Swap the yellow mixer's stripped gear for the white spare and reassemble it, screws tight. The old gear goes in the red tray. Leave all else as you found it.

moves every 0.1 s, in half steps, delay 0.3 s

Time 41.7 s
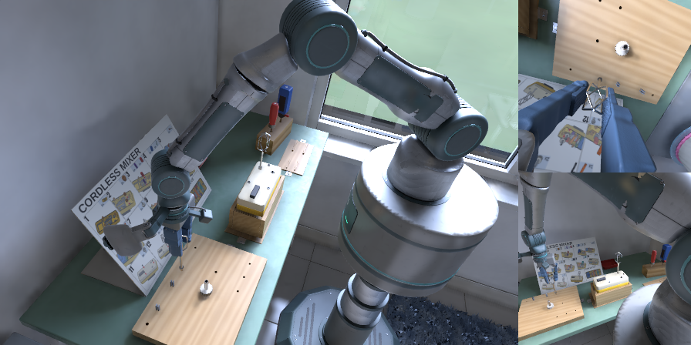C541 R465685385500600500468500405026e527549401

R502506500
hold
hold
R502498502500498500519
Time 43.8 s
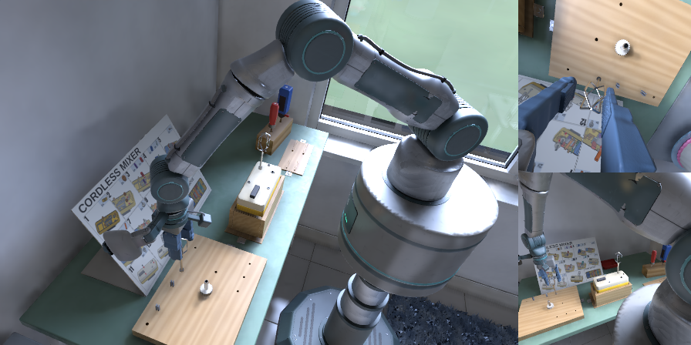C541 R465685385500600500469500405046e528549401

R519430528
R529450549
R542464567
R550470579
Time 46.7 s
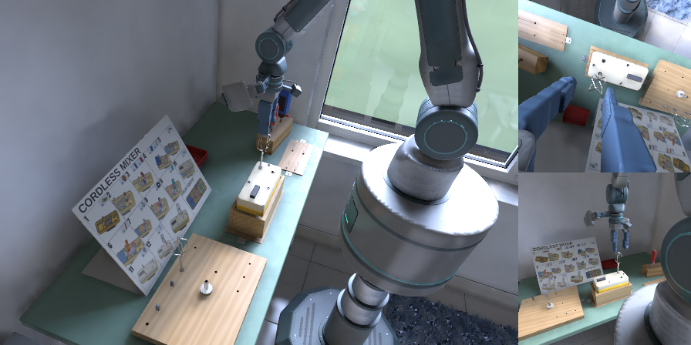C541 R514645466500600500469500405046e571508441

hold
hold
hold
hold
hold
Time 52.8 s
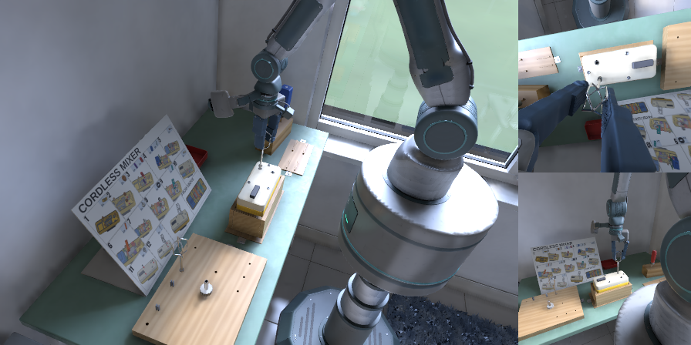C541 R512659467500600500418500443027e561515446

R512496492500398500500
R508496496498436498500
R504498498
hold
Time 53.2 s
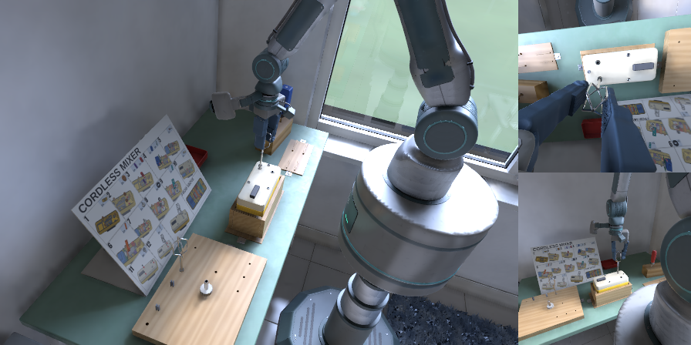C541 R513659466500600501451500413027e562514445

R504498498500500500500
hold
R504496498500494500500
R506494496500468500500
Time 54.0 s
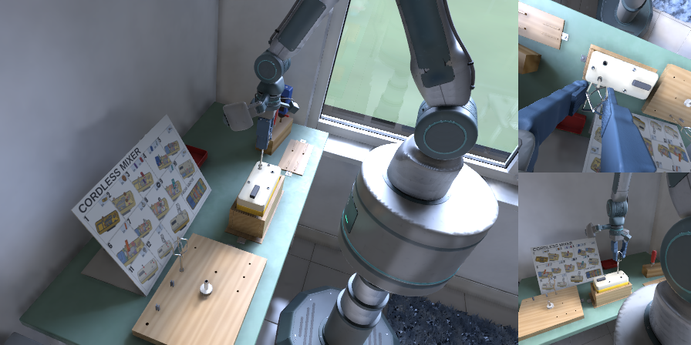C541 R515659466500600501484500401027e563514445

R492476502502568500500
R500472500502512500500
R506472496500458500500
R508484496500458500500
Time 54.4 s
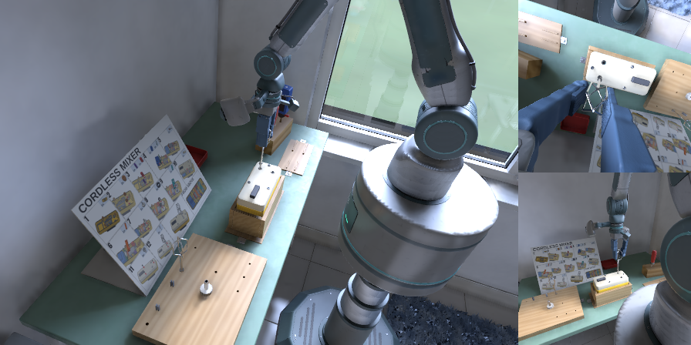C541 R513655466500600500453500412027e564512444

hold
hold
R502498500498500500500
hold
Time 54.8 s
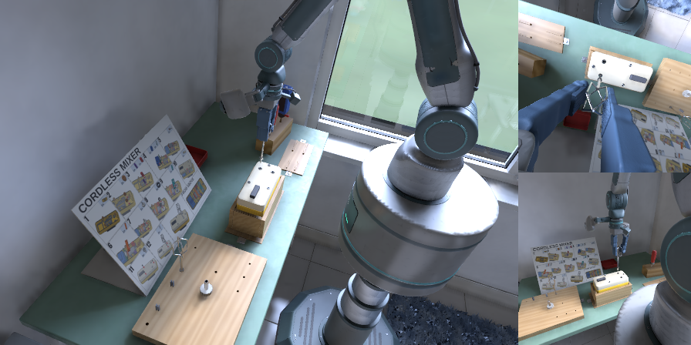C541 R514651466500600501468501405027e567511443

hold
R492492482
R477490465
R461492441
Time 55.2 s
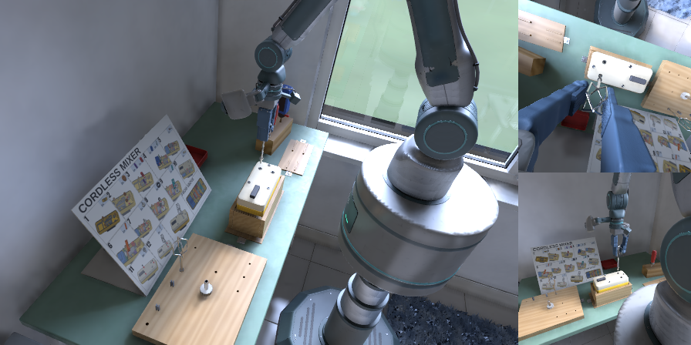C541 R514651466500600500468500405027e567511443

R450498423
R444504415
R442514413
R444526415
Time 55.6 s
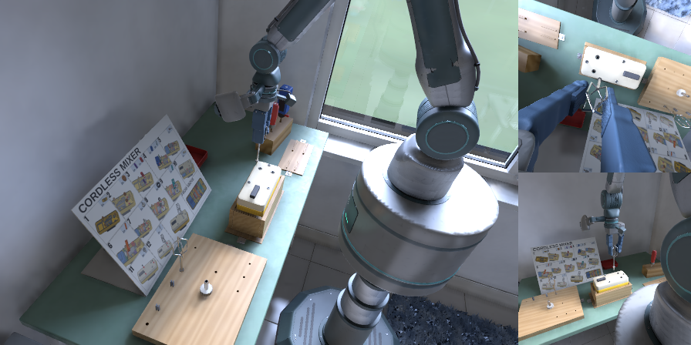C541 R508650457500600500468500405027e563512438

R446536417
R446542421500500502500
R446546421
R448546421
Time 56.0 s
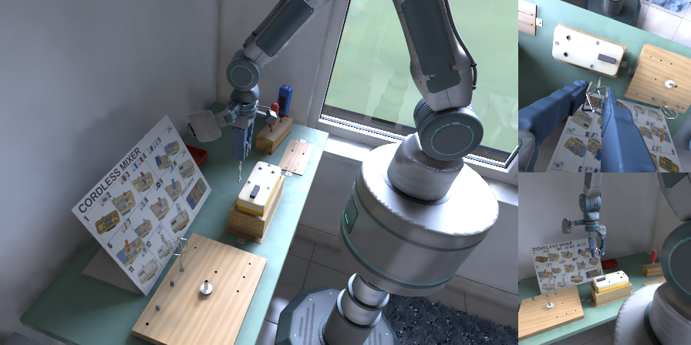C541 R495655438501600500468500405027e553517430

R448546423
R448546425
R450546427
R459544439
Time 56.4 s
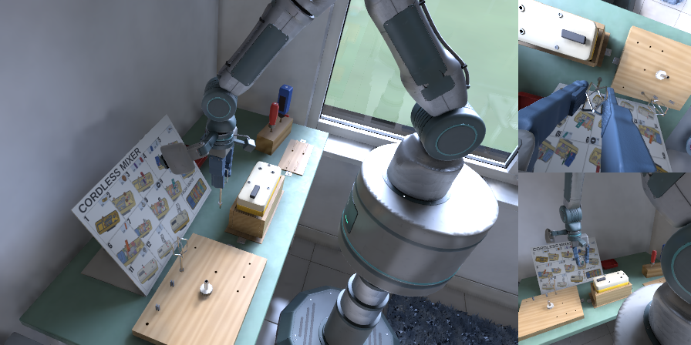C541 R483665421501600501468501405027e541527420

R469540455
R483532476
R496524492
hold
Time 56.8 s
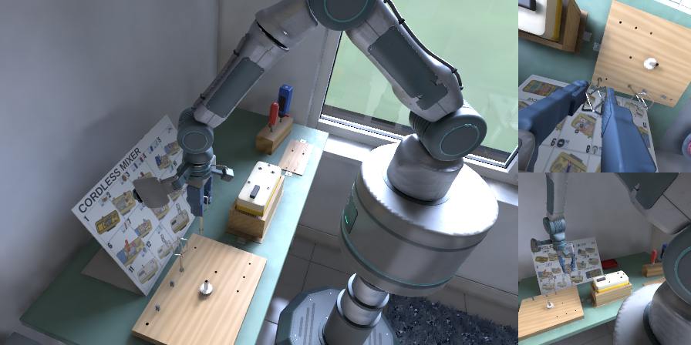C541 R473675406501600501468501405027e532538413

R502502502
hold
hold
hold
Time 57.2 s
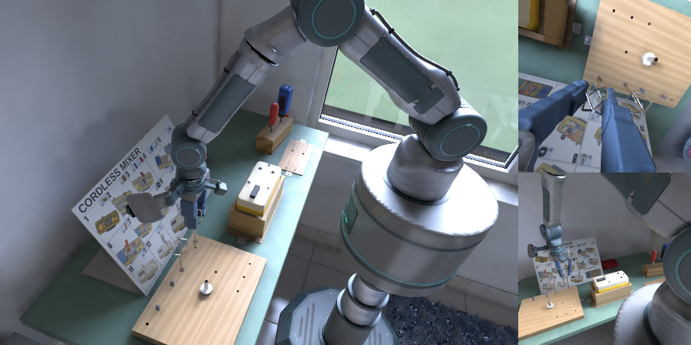C541 R471680404500600500468500405027e531541412

hold
R504496504
R504496506
hold
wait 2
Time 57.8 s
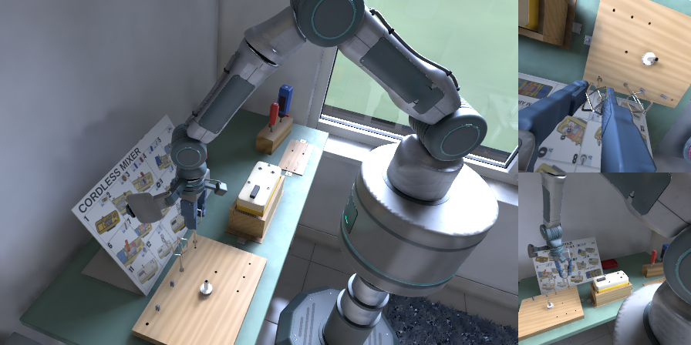C541 R472680404500600500468500405027e531541412

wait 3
R502500502
R502504502
R502506502
R502508502
R502508502
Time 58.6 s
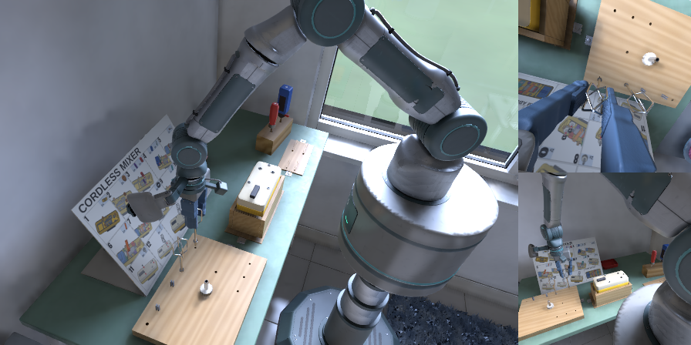C541 R472681404500600500468500405027e530541412

R502508502
R502508502
R502508502
R502508502
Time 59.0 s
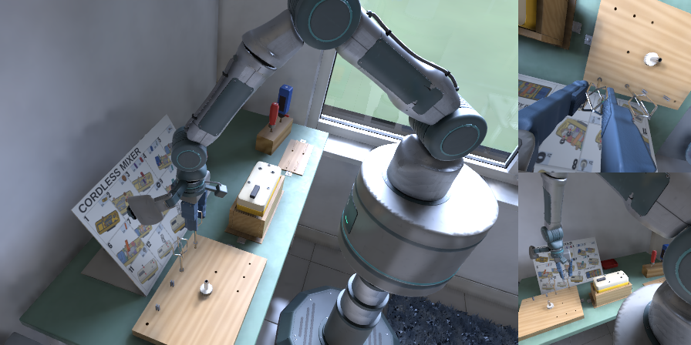C541 R472683405500600500468500405027e529543412

R502508502
R502508502
R502508502
R502504502
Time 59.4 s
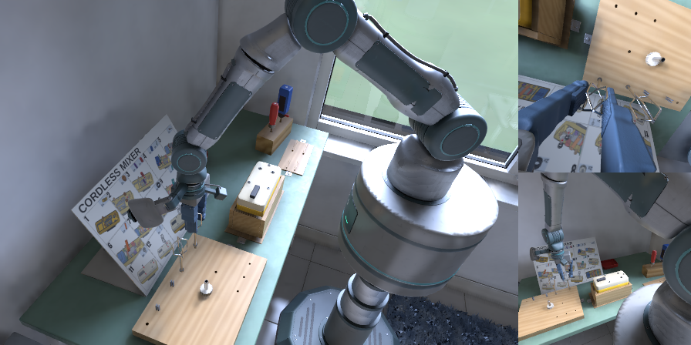C541 R471685405500600500468500405027e528545412

hold
hold
R502498502500500500519
hold
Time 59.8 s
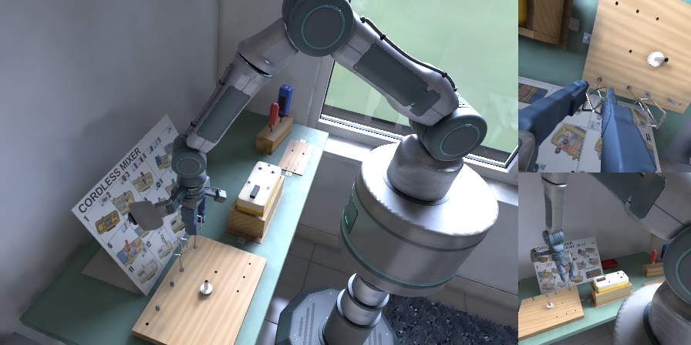C541 R471687405500600500468500405027e528546412

hold
R504498500
hold
R502496498
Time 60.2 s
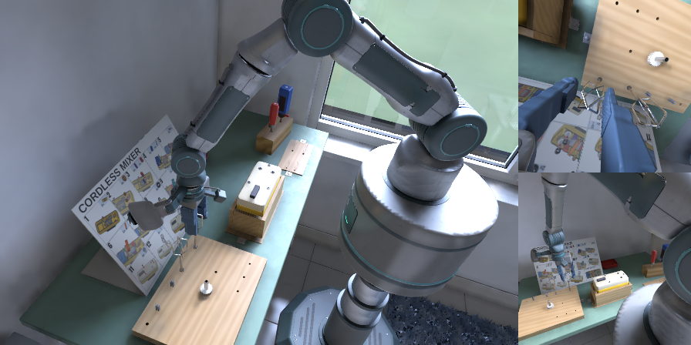C541 R471687405501600500468500405046e527546412

R500496496
hold
hold
hold
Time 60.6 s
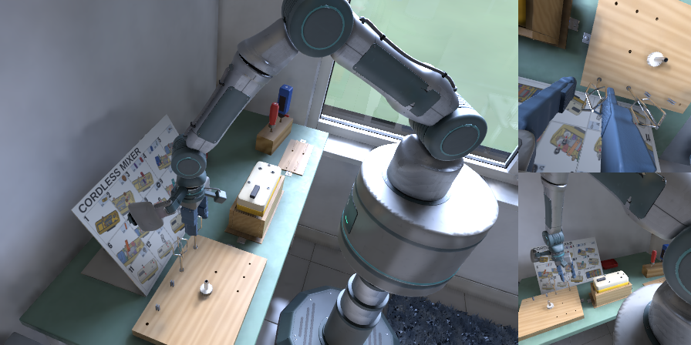C541 R471687404500600500468500405046e527546412

hold
hold
hold
hold
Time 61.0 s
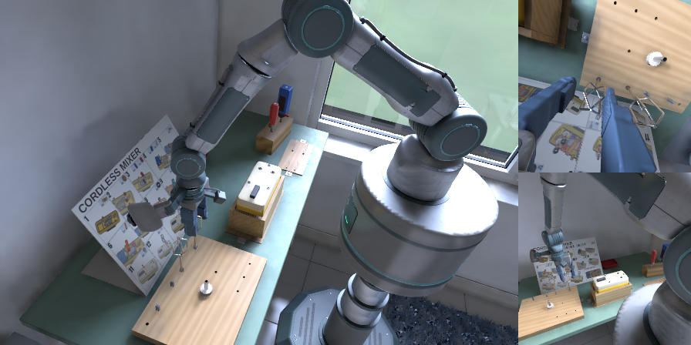C541 R471687404500600500468500405046e527546411

hold
hold
R502478502
R502456502
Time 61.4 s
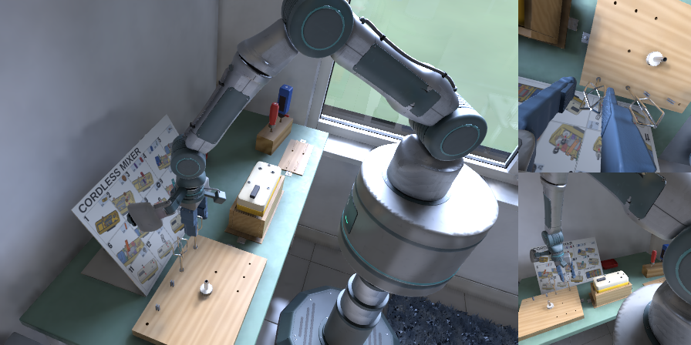C541 R471687404500600500468500405046e527546411

R502432502
R504418504500500500512
R508422516500496500500
R517438534500490500500
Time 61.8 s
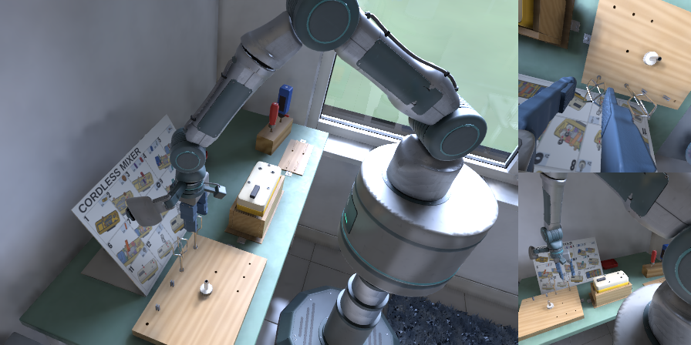C541 R471679404500600500468500405046e531540412

R527462557500486500500
R538478577500480500500
R544486589500476500500
R544488595500476500500
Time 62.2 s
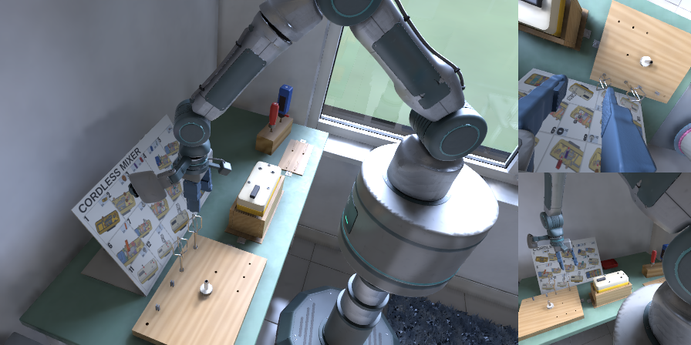C541 R474666411500600500474500403058e538530416

R546488595500476498500
R546488595500476498500
R546486595500476500500
R546486595502476500500
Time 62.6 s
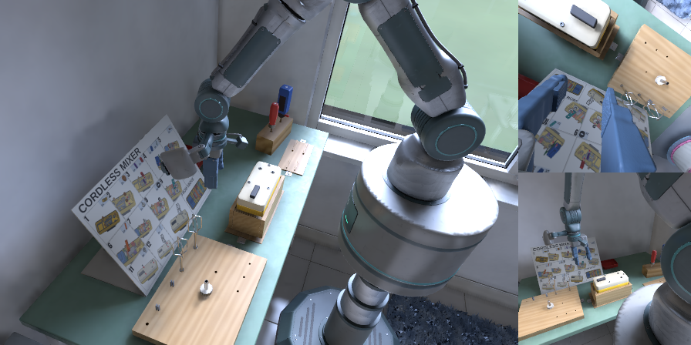C541 R483664431500600500493499400058e544525428

R546488595502476498500
R544488595502474498500
R544488595500474500500
R544486595500476500500
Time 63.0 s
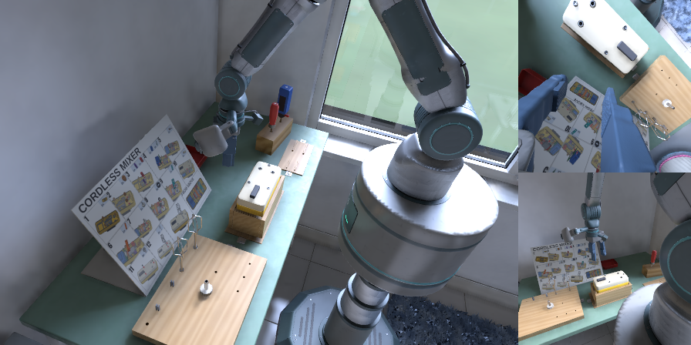C541 R493661452500600499511499401058e550521439

R546488595502476500500
R544488593502476500500
R544488593502476498500
R544486593502476498500
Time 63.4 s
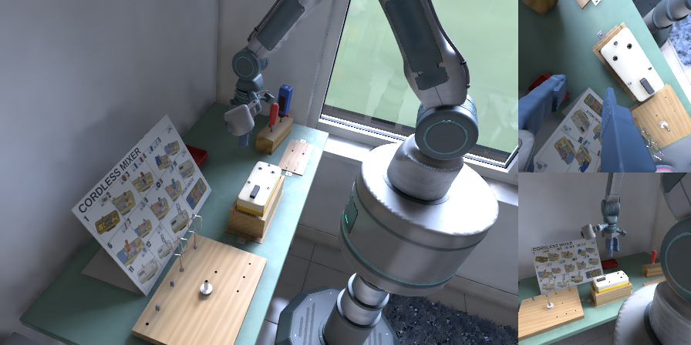C541 R503659473499600499530499405058e556519449

R544488593502474500500
R544488593502474500500
R544488593502476498500
R544486593502476498500
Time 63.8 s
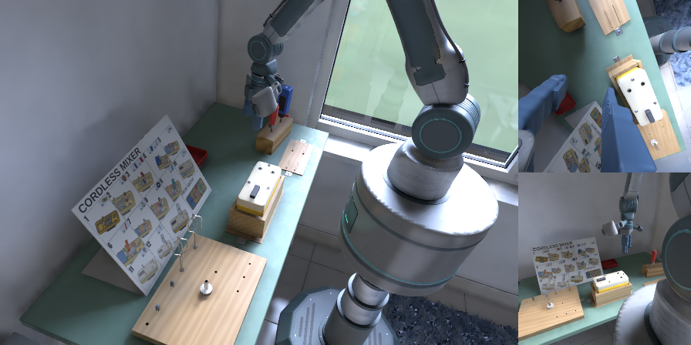C541 R512657494499600499547500412058e562519459

R544486593502476500500
R544488593502476500500
R544488593502476500500
R544488593502476500500
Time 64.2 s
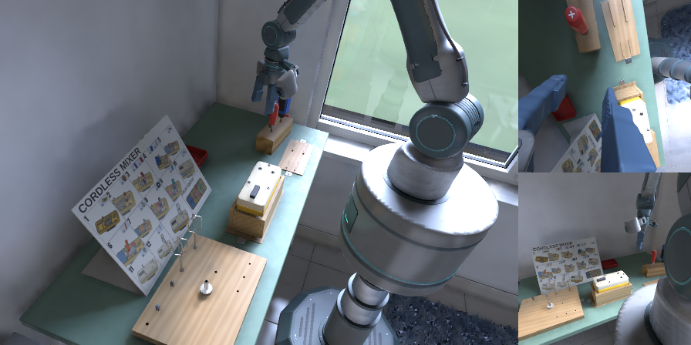C541 R521655515500600499563500422058e568520469

R544488591502476498500
R544486593502476498500
R542486591502476500500
R542488587502476500500
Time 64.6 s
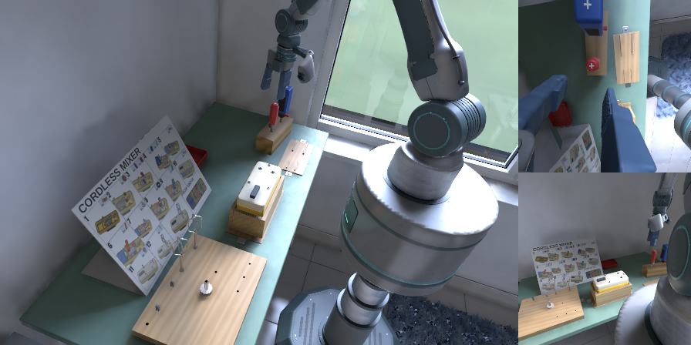C541 R531653536500600499576500435058e573524479

R536490573502480500500
R527492557502486500500
R519500536502490500500
R510508516
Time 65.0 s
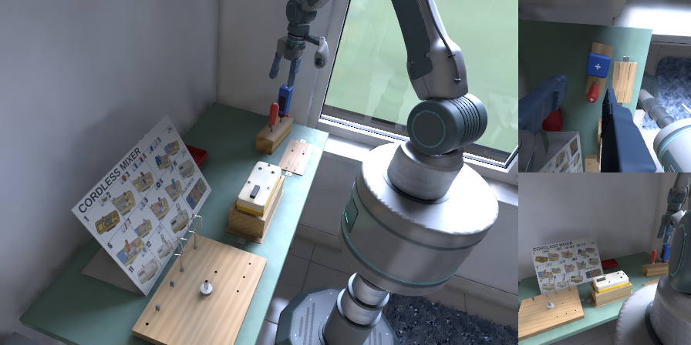C541 R540650555500600499587500450058e577530488

R504508504
hold
hold
hold
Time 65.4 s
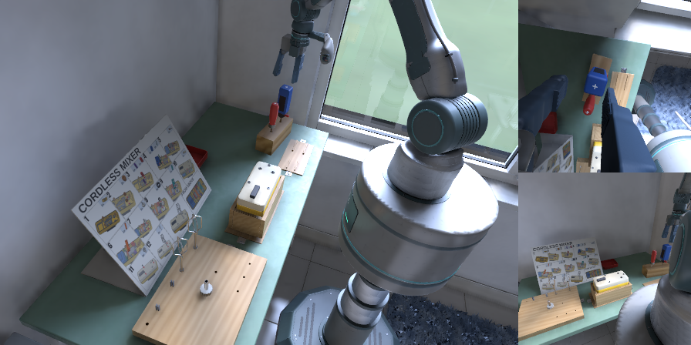C541 R542652561500600499589500454058e578532491

hold
hold
R502496494
R500496492
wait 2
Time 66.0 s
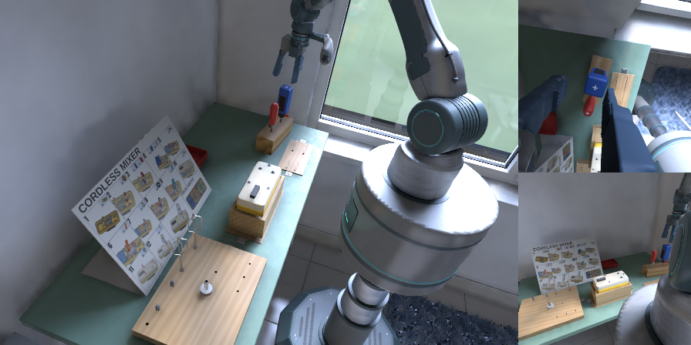C541 R542652560500600500589500454058e578532491

hold
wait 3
R508508494502498502500
R512520492502496504500
R510540494
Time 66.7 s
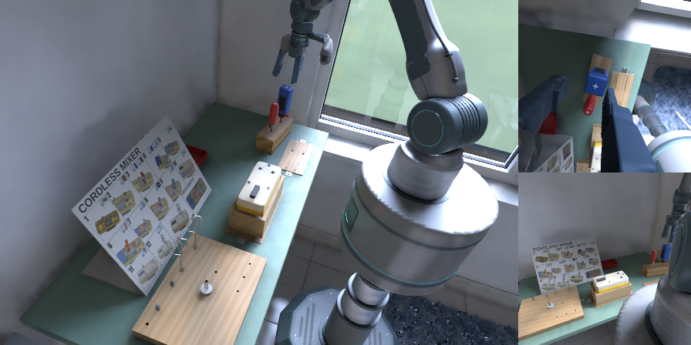C541 R542652560500600500589500454058e578532491

R504560498
R500574498
R498574498502500500500
R500564498
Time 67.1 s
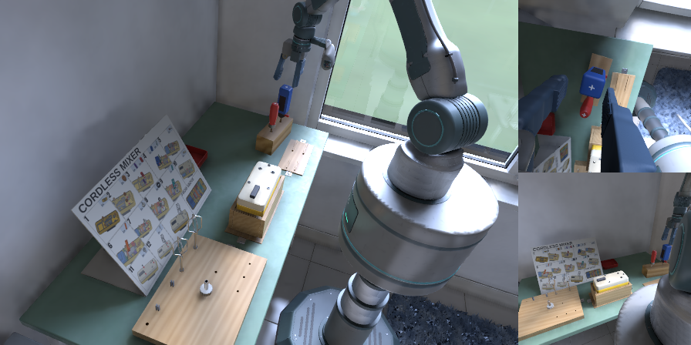C541 R543659559498600501589502455058e578535494

R500548498
R500530500
R498518500
hold
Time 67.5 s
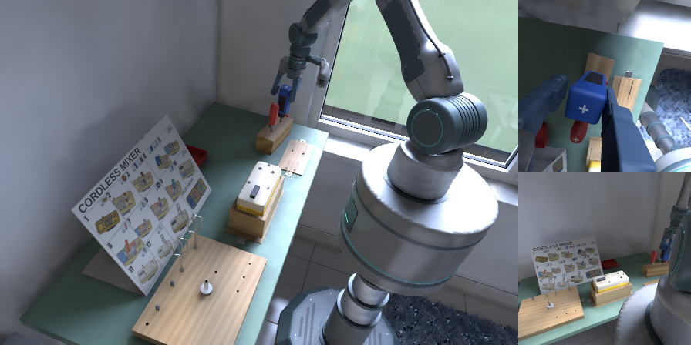C541 R543674560499600501589502455058e575543499

R500498498
R500496498500500500460
R500498498500500500460
R502498498500500500460
